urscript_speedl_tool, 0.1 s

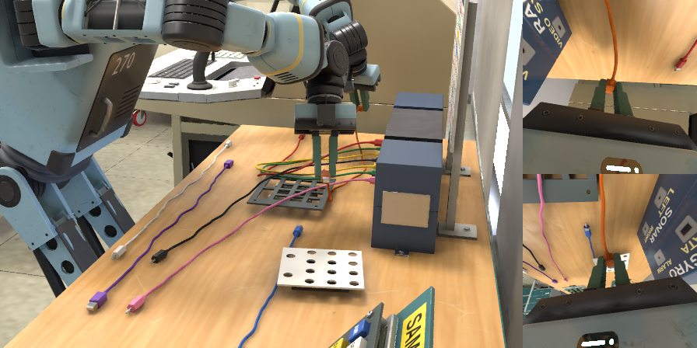R 118 409 1199, 0 87 -50, 100 0 -2, 15. L 257 414 1737, 25 86 44, -87 0 50, 15. Base. Camera 528, 0 33 94, 100 0 0

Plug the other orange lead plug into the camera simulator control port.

speedl(in_tool([0.052, 0.023, -0.144, -0.30, 0.01, -0.60]), a=5) # right
rq_move(254) # right
speedl(in_tool([0.007, -0.006, -0.106, 0.30, 0.00, 0.59]), a=5) # left
rq_move(255) # left
set_base([0.000, 0.000, 0.00])
